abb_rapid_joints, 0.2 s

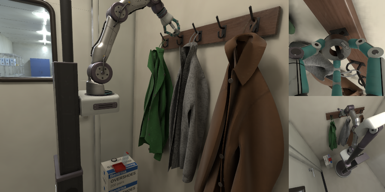R joints 2 11 58 60 60, 524 -11 1584, 78 -2 -63, 29 -88 39, 42, tips 0 -28 122, 24 14 122, -23 13 122. Torso joints 875. Camera -166 -777 1349, 52 84 -16, 85 -53 3
MoveAbsJ [1.5,10.8,57.5,60.4,60.2], vmax, fine, tool0;
g_MoveTo 41.9;
Set_thumb [0.0,-28.4,122.2];
Set_index [24.5,14.1,122.2];
Set_middle [-22.7,13.1,121.9];
Set_torso [874.8];

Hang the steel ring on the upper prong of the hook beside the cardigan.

MoveAbsJ [1.6,10.0,61.9,56.0,60.3], vmax, fine, tool0;
g_MoveTo 27.4;
Set_thumb [0.0,-3.3,111.1];
Set_index [-13.5,-1.9,97.2];
Set_middle [14.3,-1.9,96.9];
